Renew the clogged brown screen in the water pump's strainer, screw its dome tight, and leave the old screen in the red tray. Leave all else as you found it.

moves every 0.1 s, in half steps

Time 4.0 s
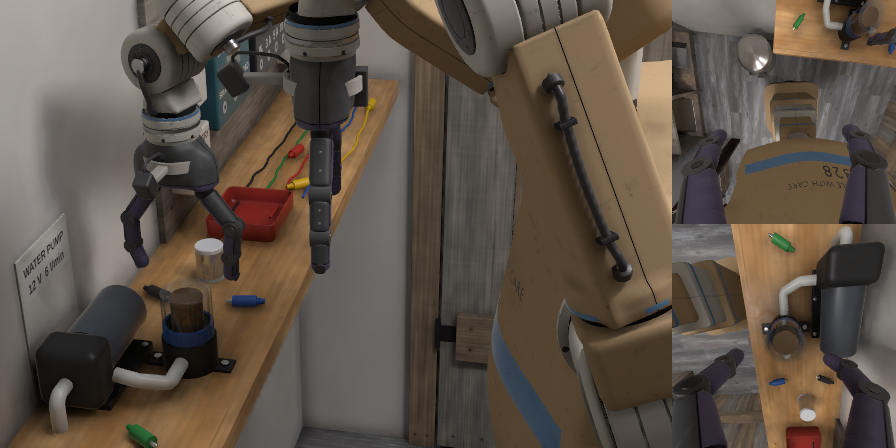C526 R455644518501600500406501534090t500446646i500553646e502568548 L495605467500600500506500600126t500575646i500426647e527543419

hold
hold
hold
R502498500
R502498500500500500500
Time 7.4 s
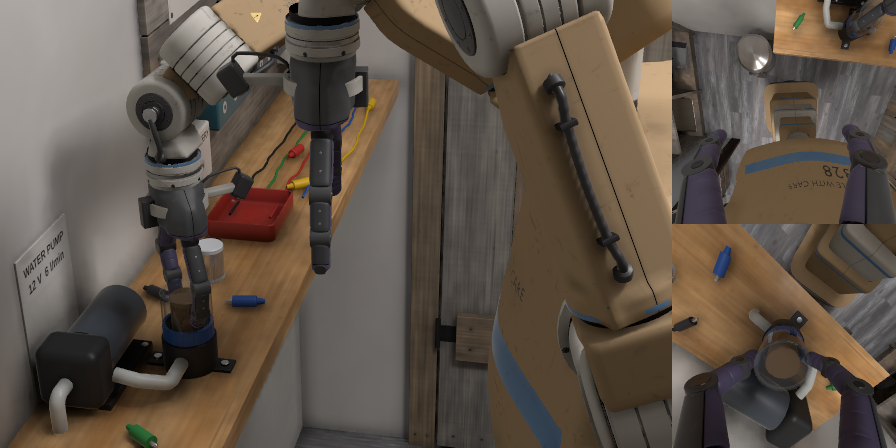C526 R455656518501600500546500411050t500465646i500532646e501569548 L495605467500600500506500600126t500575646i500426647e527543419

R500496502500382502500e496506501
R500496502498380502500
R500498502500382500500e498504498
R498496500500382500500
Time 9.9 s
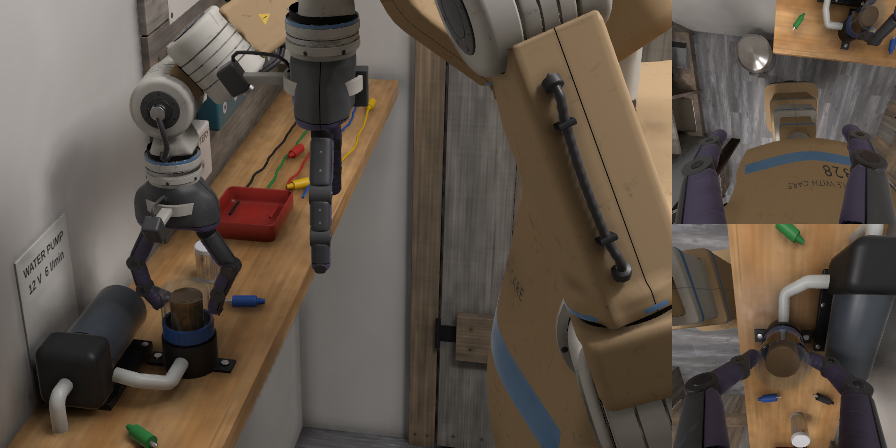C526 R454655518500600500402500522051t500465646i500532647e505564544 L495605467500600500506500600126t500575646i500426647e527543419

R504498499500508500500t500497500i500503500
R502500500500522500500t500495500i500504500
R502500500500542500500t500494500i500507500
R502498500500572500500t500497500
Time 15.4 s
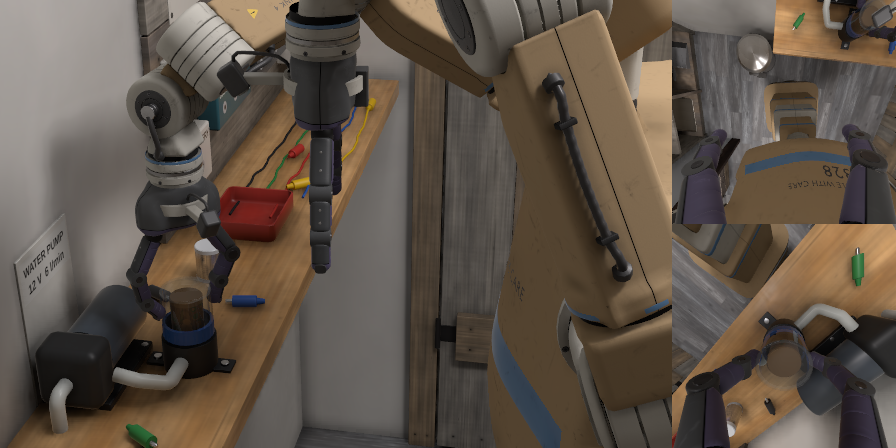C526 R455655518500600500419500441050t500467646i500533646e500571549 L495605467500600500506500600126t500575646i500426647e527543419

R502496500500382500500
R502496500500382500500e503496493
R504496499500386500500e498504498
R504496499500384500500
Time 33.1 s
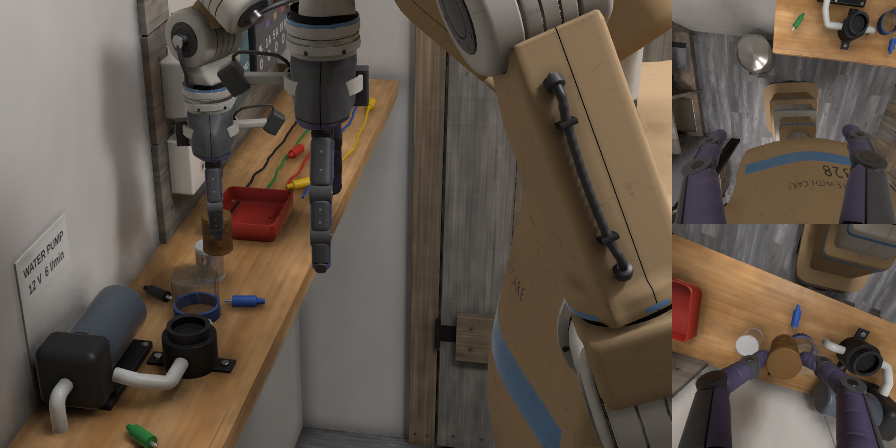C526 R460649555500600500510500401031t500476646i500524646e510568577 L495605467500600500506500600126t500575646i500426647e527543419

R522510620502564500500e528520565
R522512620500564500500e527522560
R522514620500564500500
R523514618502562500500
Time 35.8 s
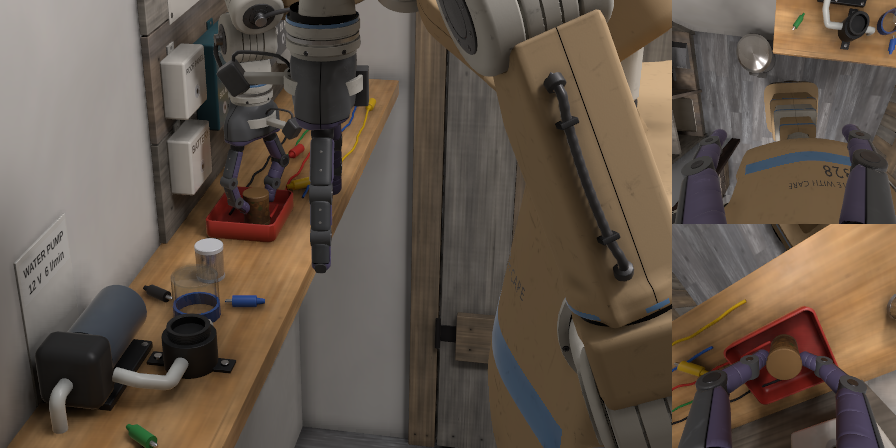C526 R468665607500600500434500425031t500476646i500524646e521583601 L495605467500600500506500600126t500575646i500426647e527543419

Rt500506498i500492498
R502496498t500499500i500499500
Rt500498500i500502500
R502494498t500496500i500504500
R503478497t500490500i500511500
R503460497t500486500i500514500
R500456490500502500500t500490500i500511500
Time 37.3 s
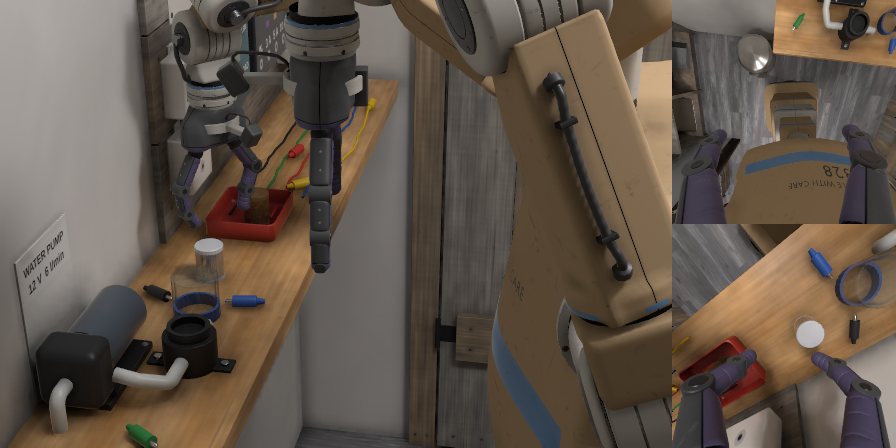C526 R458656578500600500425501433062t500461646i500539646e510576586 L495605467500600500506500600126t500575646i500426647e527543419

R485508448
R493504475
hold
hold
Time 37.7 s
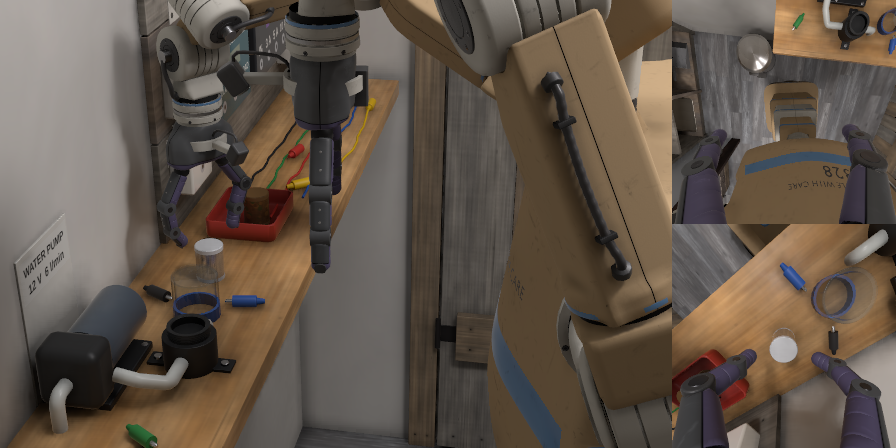C526 R455658569500600500424500436062t500461646i500539646e507576582 L495605467500600500506500600126t500575646i500426647e527543419

hold
hold
hold
R504498499
hold
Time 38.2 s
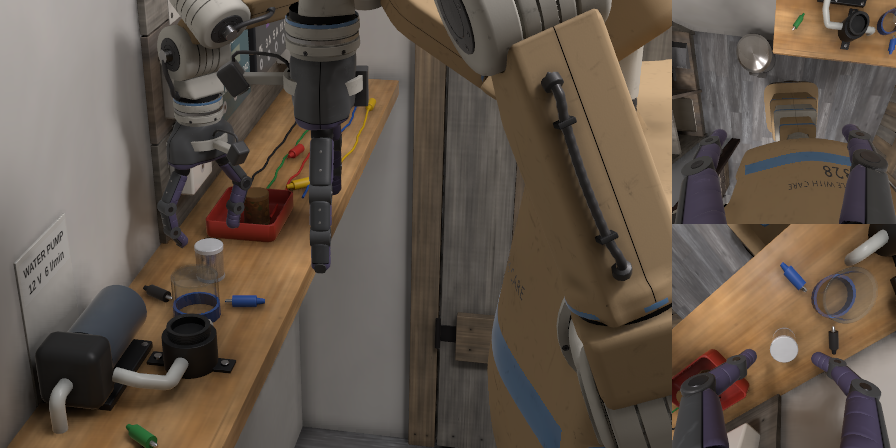C526 R455658569500600500424500435062t500461646i500539646e507576583 L495605467500600500506500600126t500575646i500426647e527543419

R504496499
hold
hold
hold
R502506498t500512500i500488500
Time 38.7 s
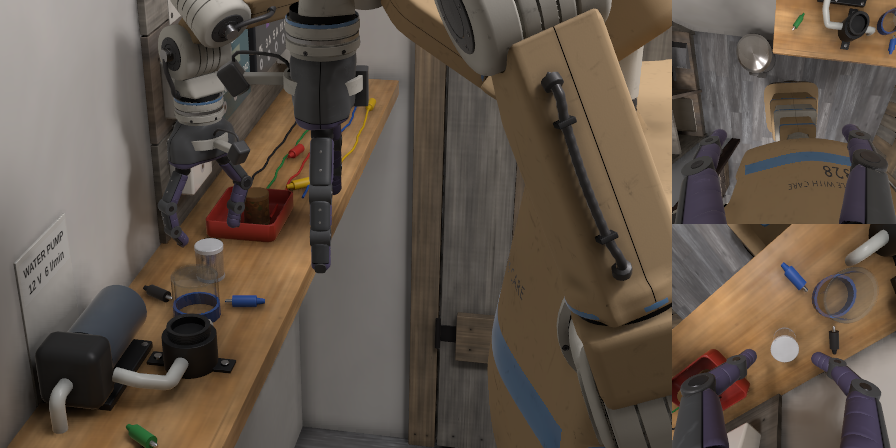C526 R455658569500600500424500435061t500461646i500539646e507576583 L495605467500600500506500600126t500575646i500426647e527543419

R502516498
R502524498t500512500i500488500
R502530498t500511500i500488500
R503526497t500502500i500497500
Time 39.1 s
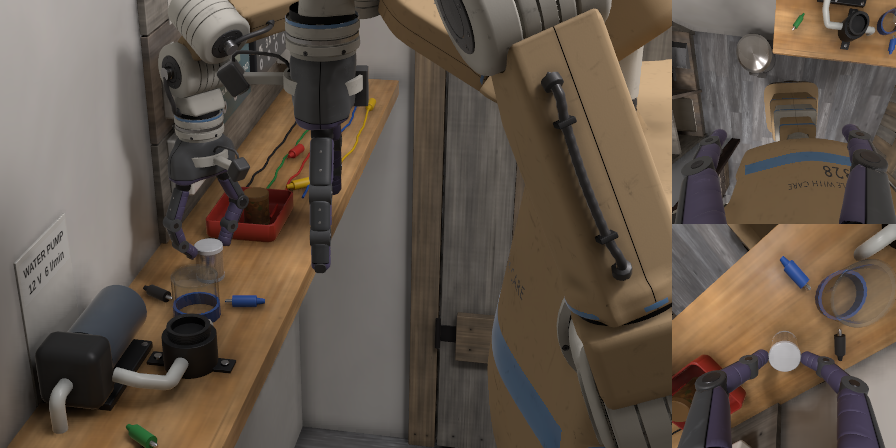C526 R455664569500600500424500435033t500476646i500526647e506579584 L495605467500600500506500600126t500575646i500426647e527543419

R503518497t500505498i500493498
R503510497t500508497i500487496
Rt500510497i500485495
Rt500510497i500485495
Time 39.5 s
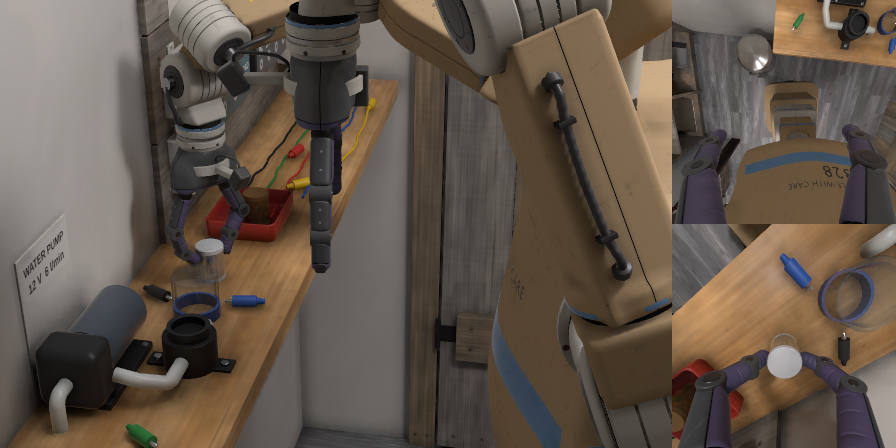C526 R455666569500600500424500435031t500477645i500524646e506581584 L495605467500600500506500600126t500575646i500426647e527543419

Rt500510497i500485496
hold
Rt500510497
R502494498
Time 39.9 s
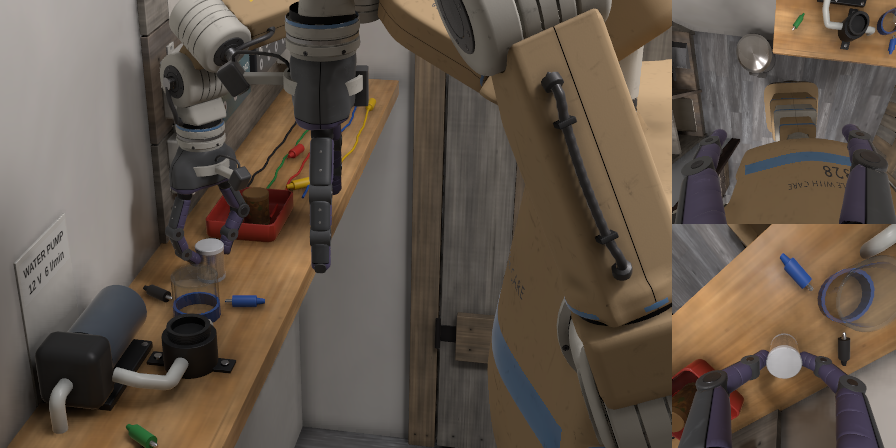C526 R455666569500600500424500435029t500477645i500523646e506581584 L495605467500600500506500600126t500575646i500426647e527543419

R502476498500498500500
R503456493500494500500
R502442481502480500500
R501434467502464500500
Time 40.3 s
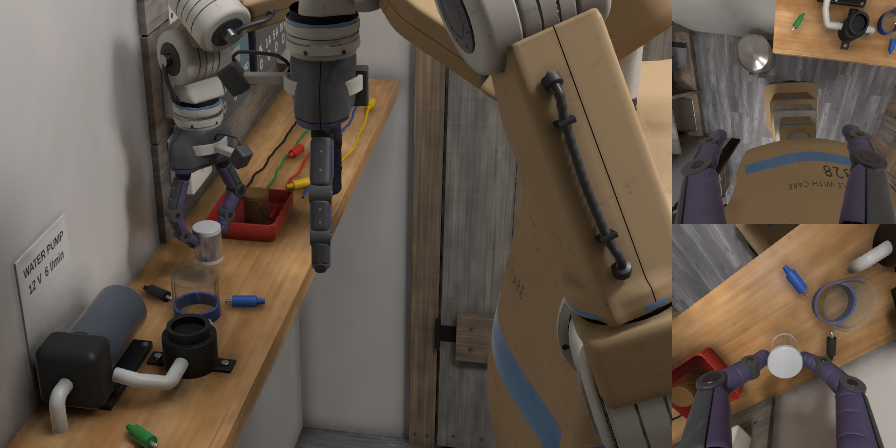C526 R455659568500600500428500430030t500477645i500523646e507577582 L495605467500600500506500600126t500575646i500426647e527543419

R501438449500450500500e500460455
R502446432500438500500e499460447
R502458414500428500500e493468438
R500466396500418500500e489474429
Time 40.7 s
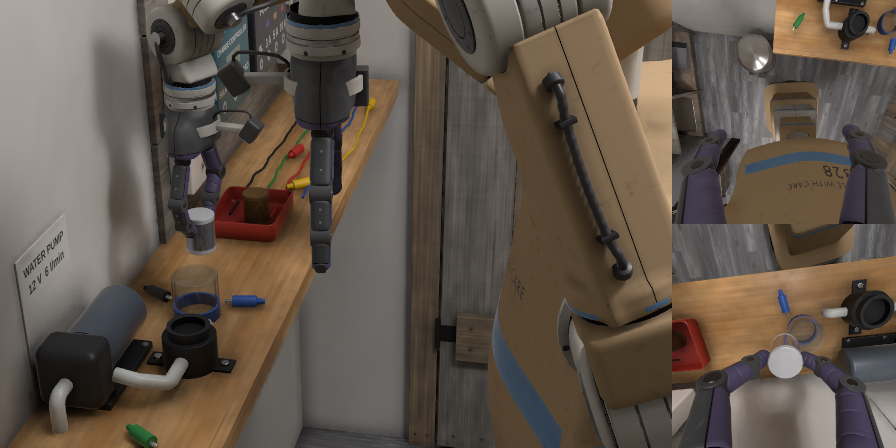C526 R455648554500600500465500406030t500477645i500523646e507568572 L495605467500600500506500600126t500575646i500426647e527543419

R500478385500412500500e487482421
R500490377500410500500e486488415
R501504381500414500500
R500516394498424500500
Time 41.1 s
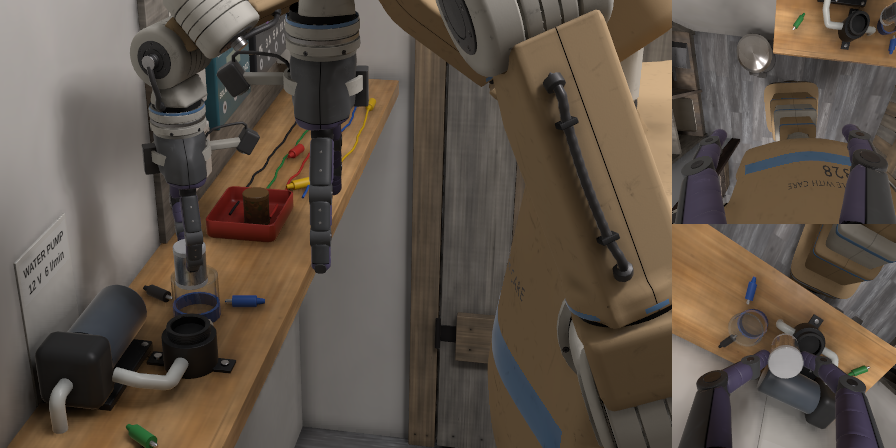C526 R455646527500600501535501406029t500477645i500523646e505565555 L495605467500600500506500600126t500575646i500426647e527543419

R500526424498450498500
R502528454498476500500
R502518481
hold
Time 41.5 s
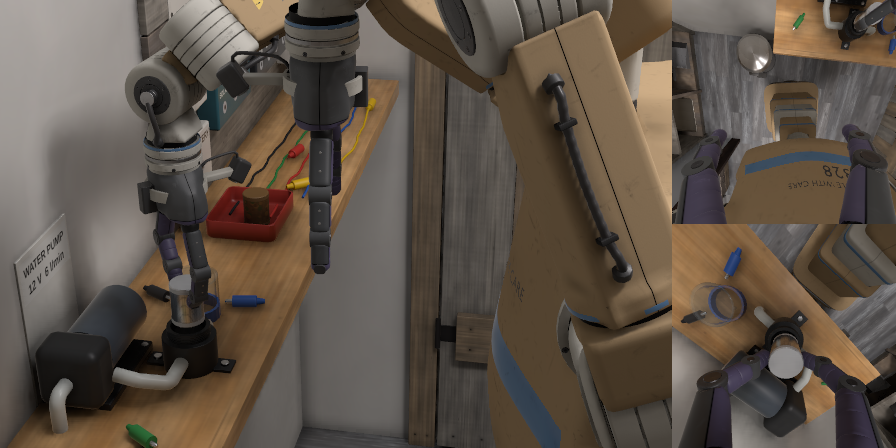C526 R455651518500600500551500414029t500478645i500523646e502568548 L495605467500600500506500600126t500575646i500426647e527543419

hold
R504498499500500500500
hold
R502500502
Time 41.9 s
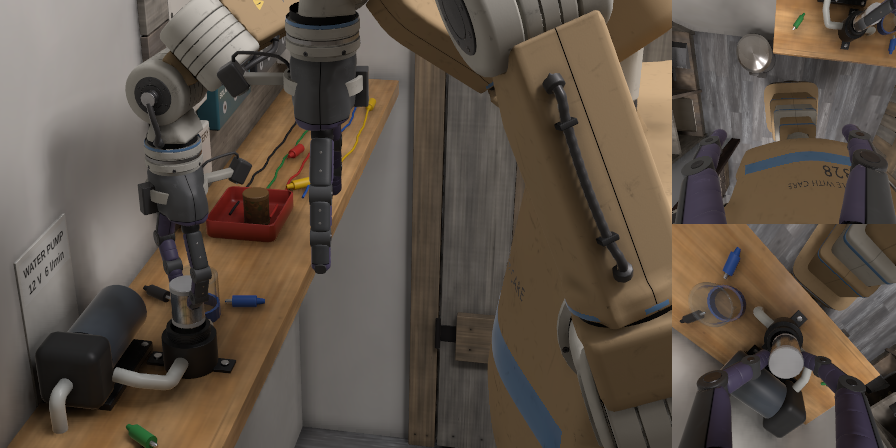C526 R455651518500600500551500414028t500478645i500523646e502568548 L495605467500600500506500600126t500575646i500426647e527543419

R501502504
R500506502t500510497i500485495
R502510500
R502512500
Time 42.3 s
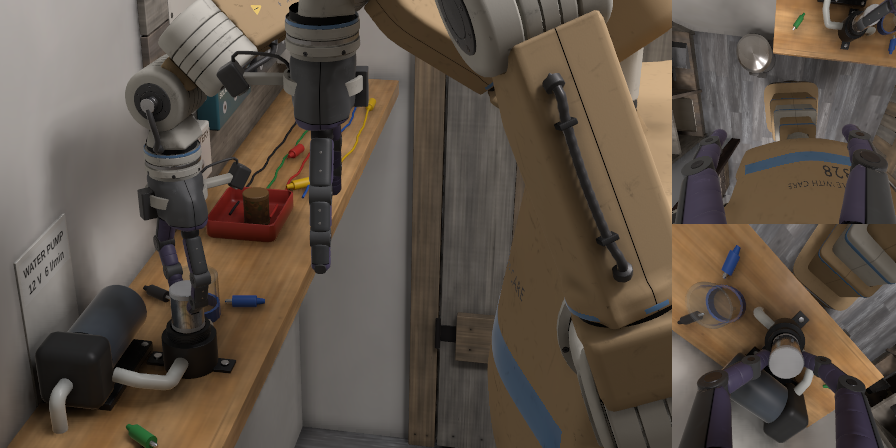C526 R454653518500600500550500414028t500478645i500523646e501569548 L495605467500600500506500600126t500575646i500426647e527543419

R502510500
R502508500
R504506499
hold
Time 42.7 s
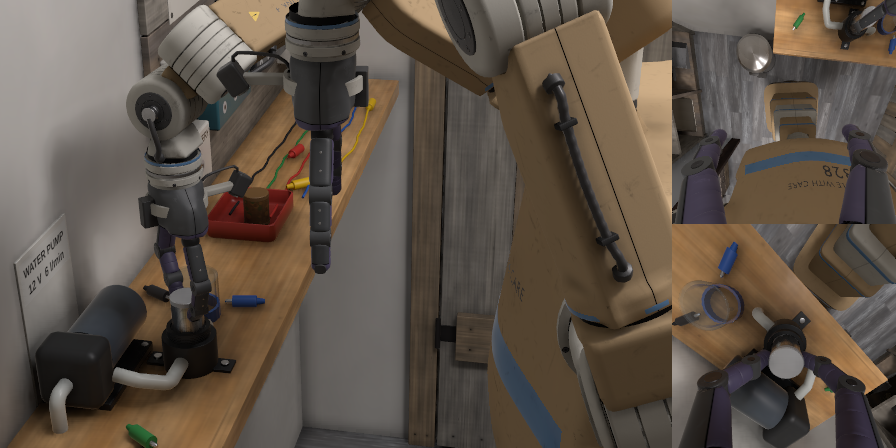C526 R454656518500600500550500414028t500478645i500523646e501570549 L495605467500600500506500600126t500575646i500426647e527543419

hold
R502498500
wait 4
R502500502
hold
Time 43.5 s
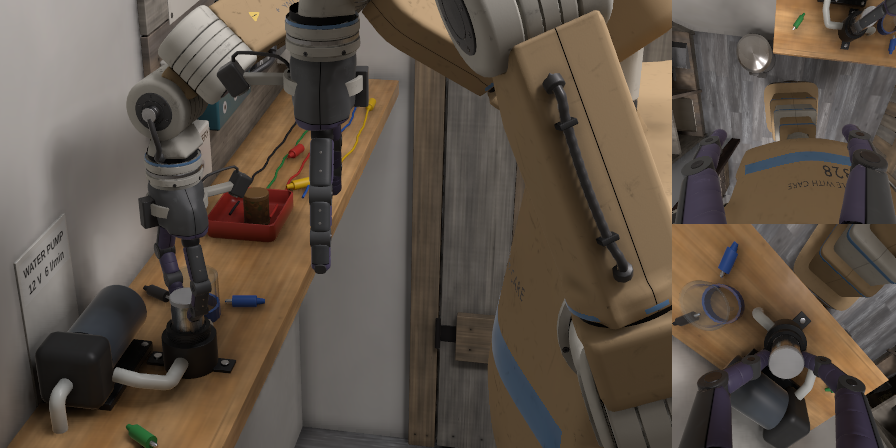C526 R454656519500600500550500414028t500478645i500522646e501570549 L495605467500600500506500600126t500575646i500426647e527543419

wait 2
R504498499t500505499i500492498
Rt500501500i500499500
Rt500498500i500502500
R502494500t500496500i500504500
R502478500t500489500i500510500
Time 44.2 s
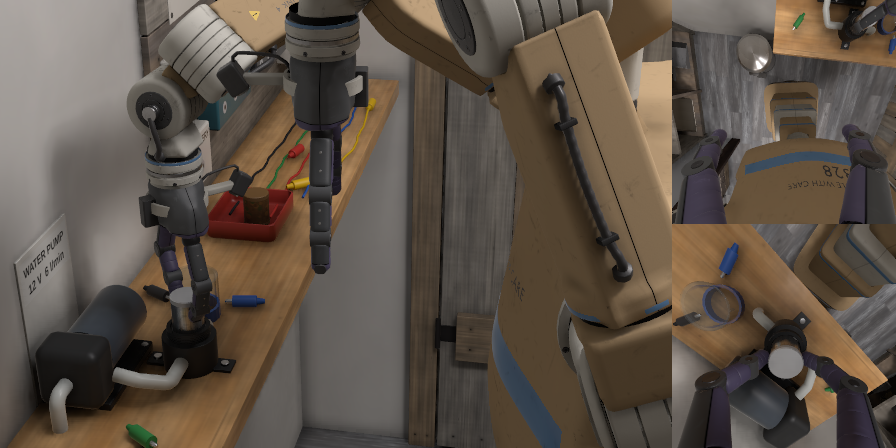C526 R454655519500600500550500414035t500475645i500526646e501570549 L495605467500600500506500600126t500575646i500426647e527543419

R502462500500498500500t500475500i500524500
R503454505500486500500t500476500i500524500
R502456518500468500500i500517500
R501464545500440500500t500494500e512486520
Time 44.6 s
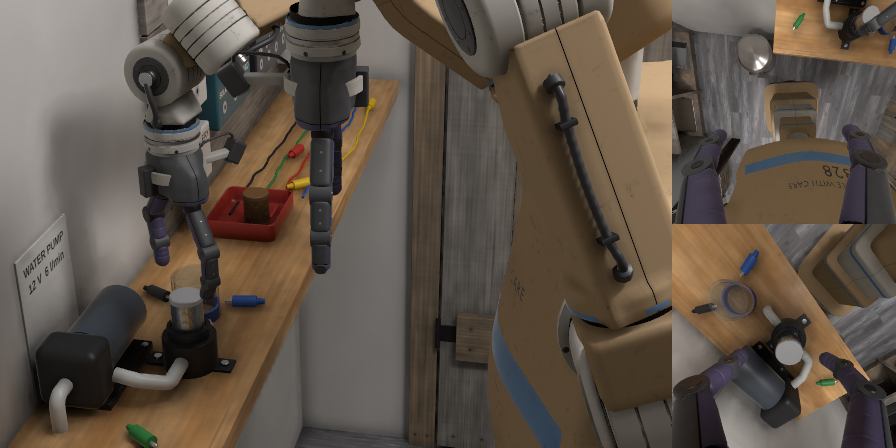C526 R454646521500600500564500423083t500450646i500549647e504566549 L495605467500600500506500600126t500575646i500426647e527543419

R499474572500416500500e506496540
R498490586500402500500e503504553
R500508584500400500500e501508551
R501528571502404500500e496518546
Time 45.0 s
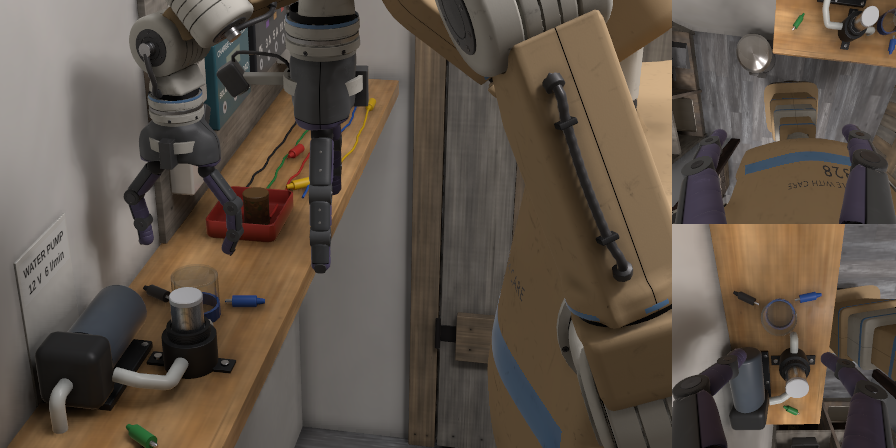C526 R453646539500600499599500483085t500449646i500550647e505565560 L495605467500600500506500600126t500575646i500426647e527543419

R502542555502416500500e490528539
R503546532502442500500e486532530
R501540514500466502500e484532522
R502524502500484502500
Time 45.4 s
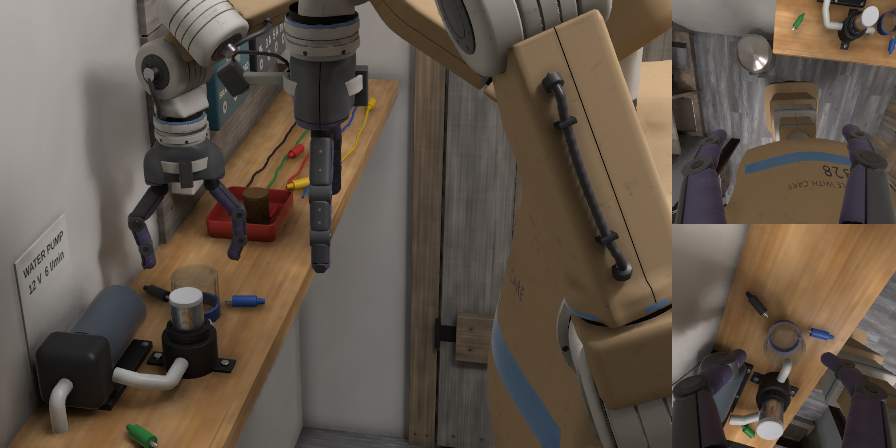C526 R453655545500600500598500519085t500449646i500550647e503571567 L495605467500600500506500600126t500575646i500426647e527543419

hold
hold
hold
R502496500
R502498500t500508500i500494500
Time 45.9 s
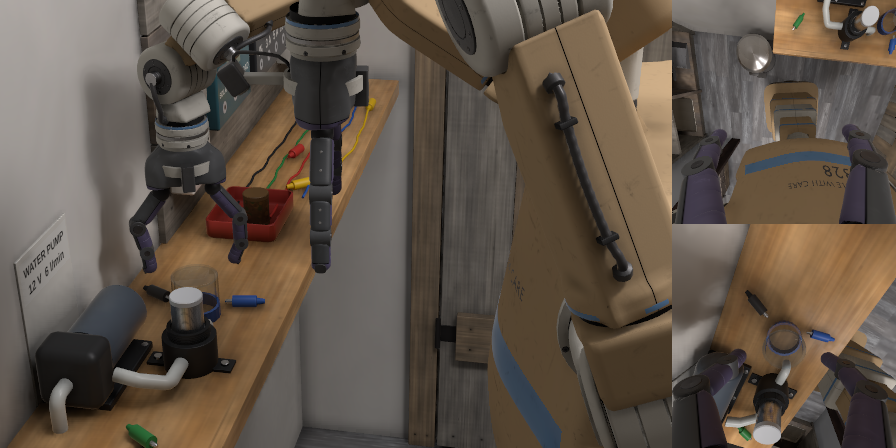C526 R453656545500600500598500522085t500449646i500550647e503572568 L495605467500600500506500600126t500575646i500426647e527543419

R502506500t500514500i500488500
R503516497t500513500i500488500
R503528497t500507500i500488500
R502536500t500510500i500488500
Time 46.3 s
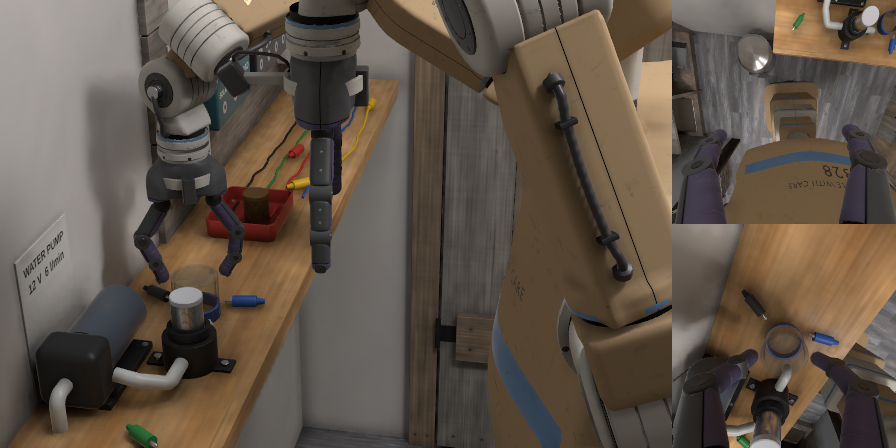C526 R453661545500600500598500521057t500463646i500537647e502574569 L495605467500600500506500600126t500575646i500426647e527543419

R504532499t500501500i500497500
R503524497t500508499i500489498
R503512497t500514497i500480495
Rt500519496i500474493
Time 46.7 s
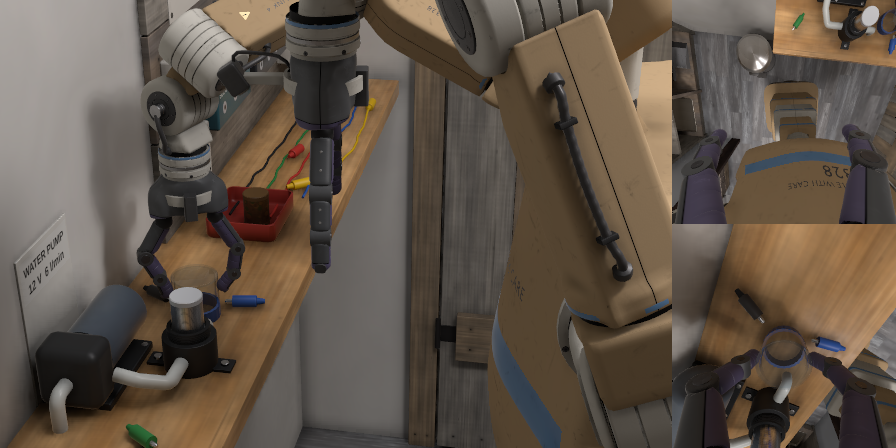C526 R453665545500600500598500521051t500466646i500534646e500577569 L495605467500600500506500600126t500575646i500426647e527543419

hold
Rt500519495i500473493
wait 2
R502480500500498500500
R502458500500490500500
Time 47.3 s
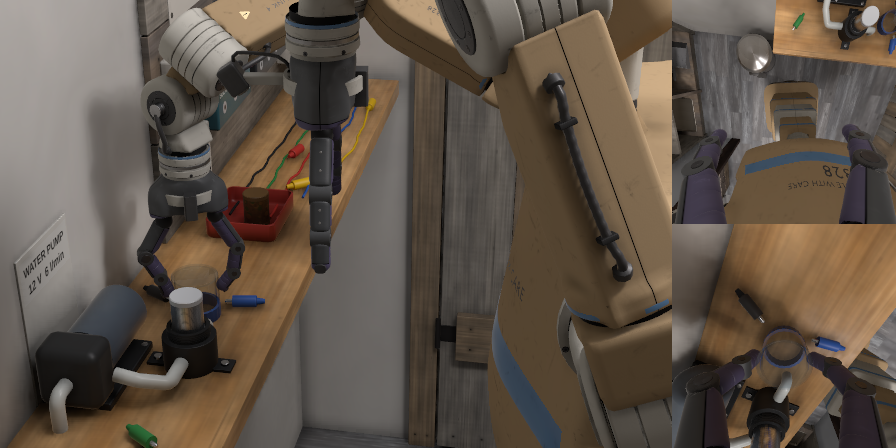C526 R453664545500600500598500522051t500467646i500534646e501576569 L495605467500600500506500600126t500575646i500426647e527543419

R503432495500458500500
R505416493500426500500
R504412489502406500500e519458465
R501414487502396500500e515462458
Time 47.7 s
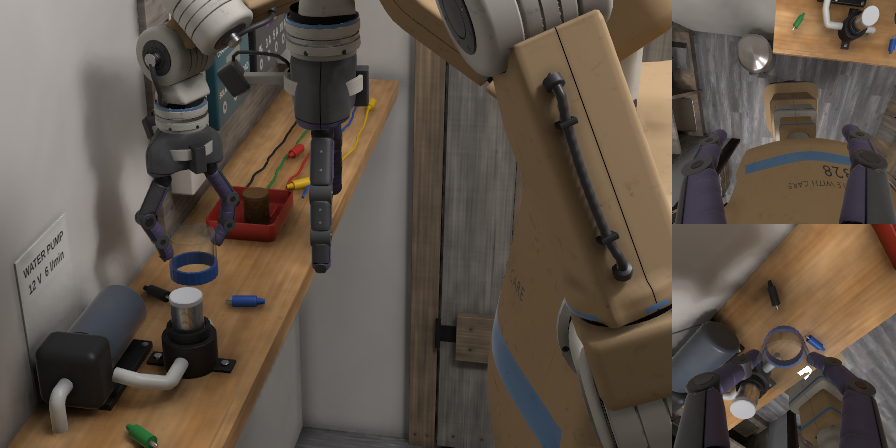C526 R453648545500600500577500564051t500467646i500534646e505567565 L495605467500600500506500600126t500575646i500426647e527543419

R502420481500392500500e516464452
R503422477500392500500e519464445
R505426468500392500500e514472440
R505432458500394500500
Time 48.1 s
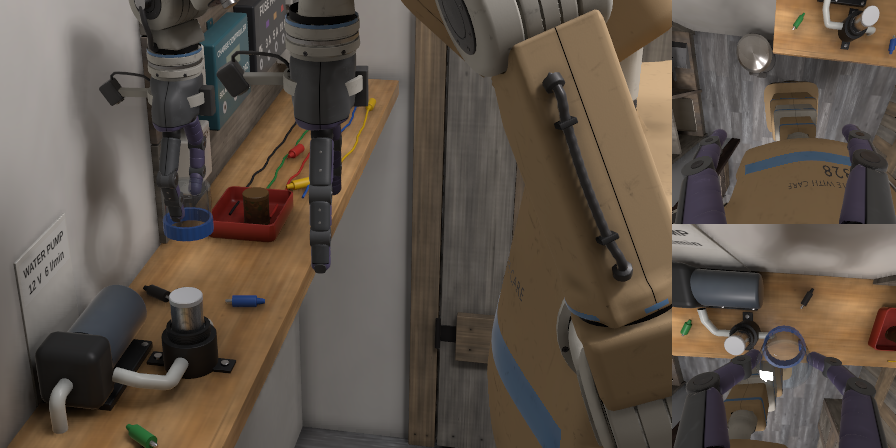C526 R453632540500600500508500600051t500467646i500534646e510559555 L495605467500600500506500600126t500575646i500426647e527543419

R504454450500402500500
R504472442500406500500
R505498440500408500500
R505520438500404500500
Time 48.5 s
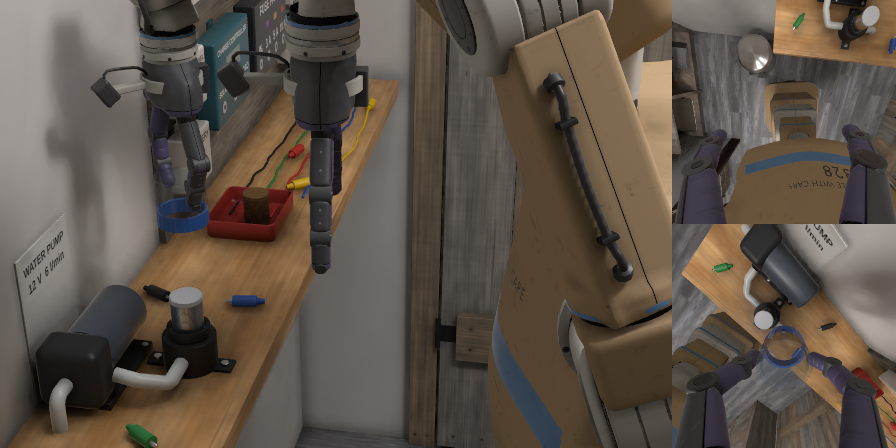C526 R454626530500600500449500586051t500467646i500534646e513555544 L495605467500600500506500600126t500575646i500426647e527543419

R505544446500404500500
R505560456500406500500
R504558472498436500500
R503548485498468500500
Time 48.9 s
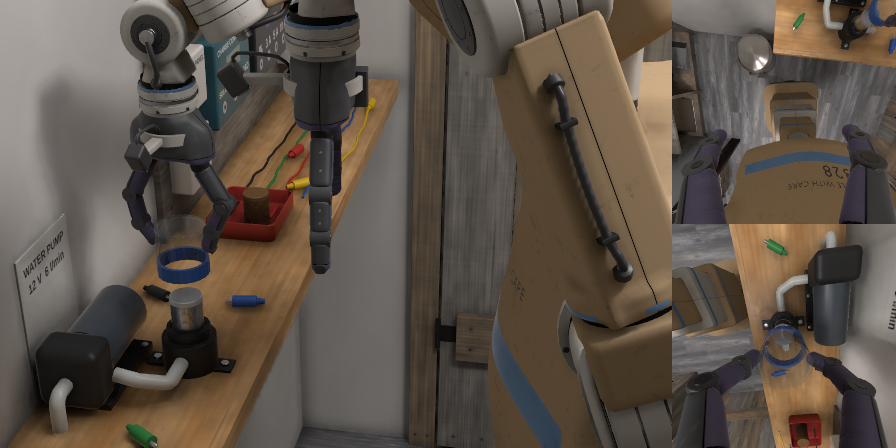C526 R454637519500600501405500532051t500467646i500534646e512557541 L495605467500600500506500600126t500575646i500426647e527543419

R503526495498488500500
R504506499
R504498499
hold
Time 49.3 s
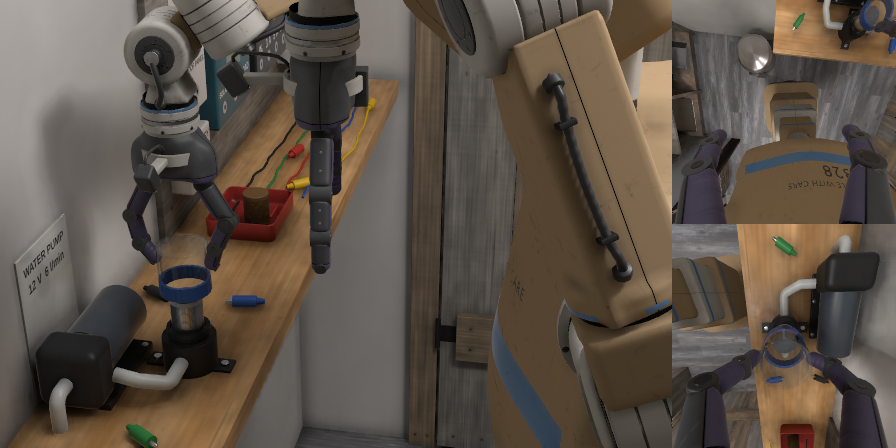C526 R455641518500600500404500526051t500467646i500534646e511558542 L495605467500600500506500600126t500575646i500426647e527543419

R502500500
R502516500500498500500
R502534500500496500500
R502546500500494500500
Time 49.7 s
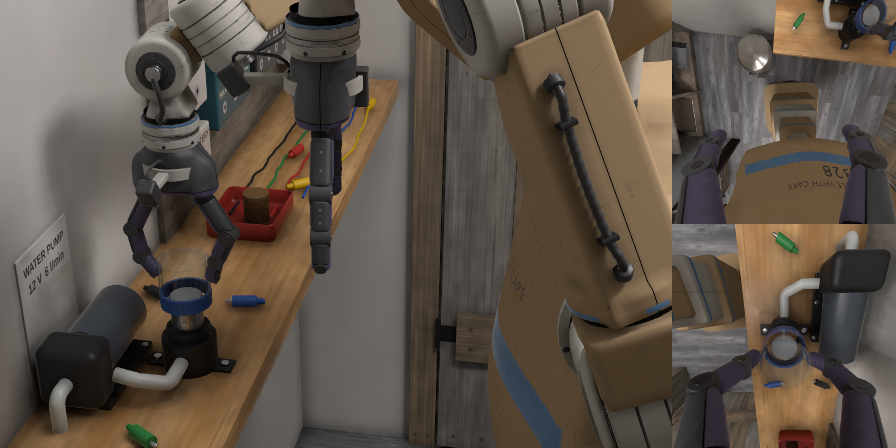C526 R455645518501600500403501525051t500467646i500534646e509560543 L495605467500600500506500600126t500575646i500426647e527543419

R502548500
R504538499500498502500
R504524499
hold
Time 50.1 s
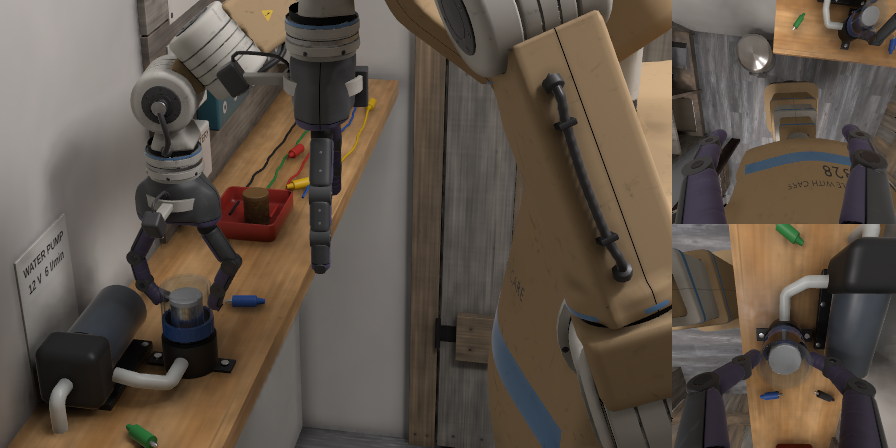C526 R455654518500600500403500523051t500467646i500534646e506563543 L495605467500600500506500600126t500575646i500426647e527543419

R502500500
hold
hold
R502500500500518500500
R502500500500542500500
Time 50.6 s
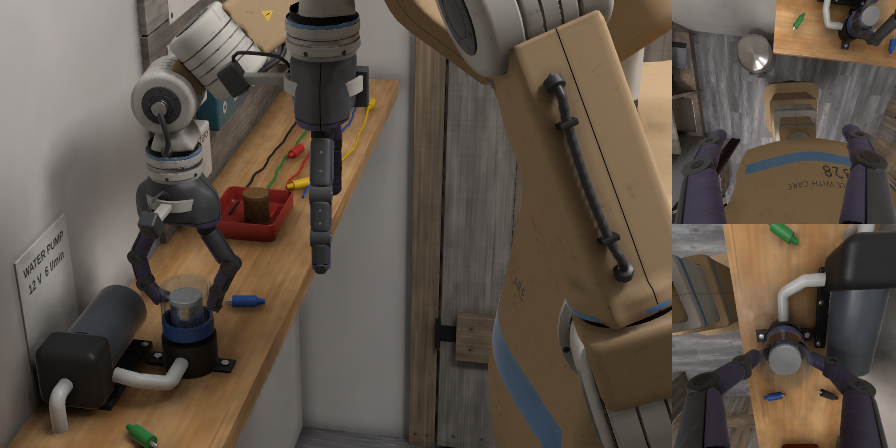C526 R455654518500600500405500531051t500467646i500534646e506563544 L495605467500600500506500600126t500575646i500426647e527543419

R502500500500574500500
R500500500500602500500
R502500500500616500500e478530519
R502500502500618500500
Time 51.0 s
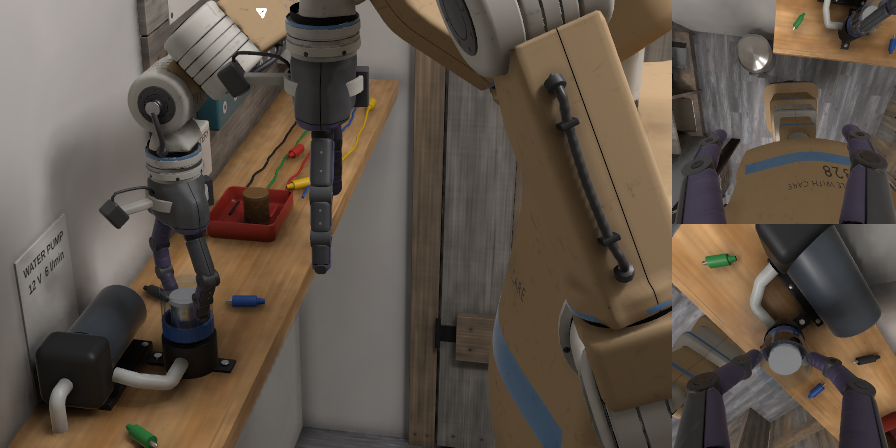C526 R455654518500600500450500586050t500467646i500534646e503567547 L495605467500600500506500600126t500575646i500426647e527543419

R502500502500618500500
R502500502500622500500
R502500502500620500500
R502500502500620500500
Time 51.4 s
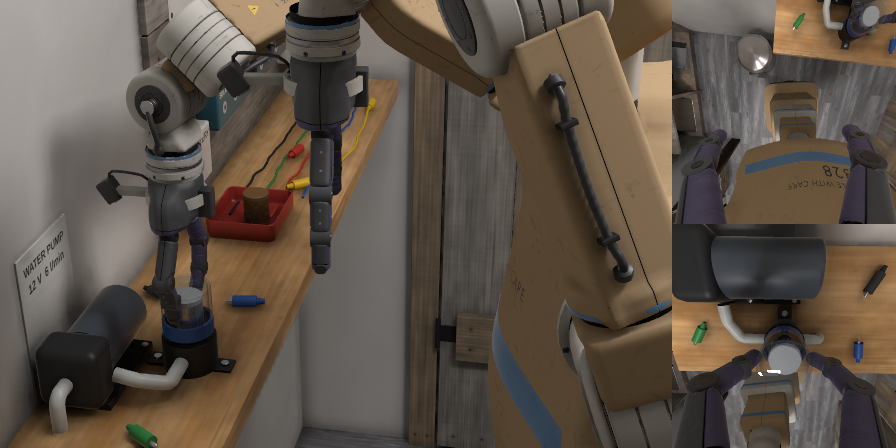C526 R454654518500600500534500594050t500467646i500533646e500571550 L495605467500600500506500600126t500575646i500426647e527543419

R502500502500620500500
R502500502500618500500e493510495
R502500500500618500500e498502492
R502500500500620500500e499500494
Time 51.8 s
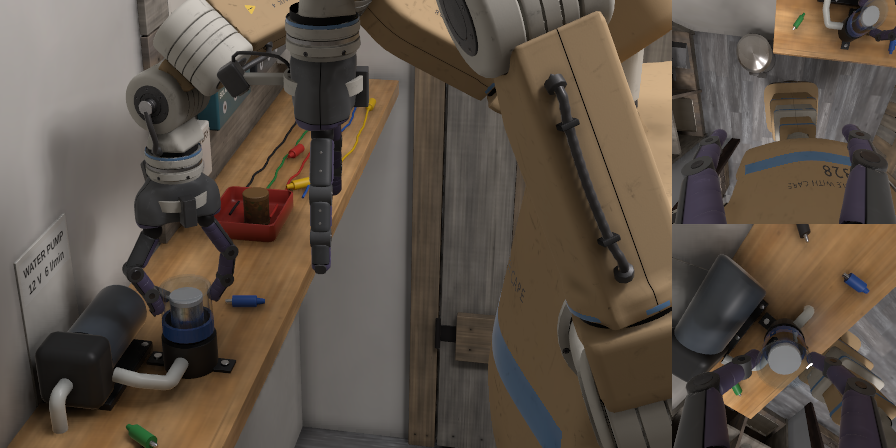C526 R454654518500600500594500535050t500467646i500534646e499573550 L495605467500600500506500600126t500575646i500426647e527543419

R502500502500620500500e497502495
R504500501500618500500e497502497
R504500501500620500500e495506497
R502500500500620500500e497504497
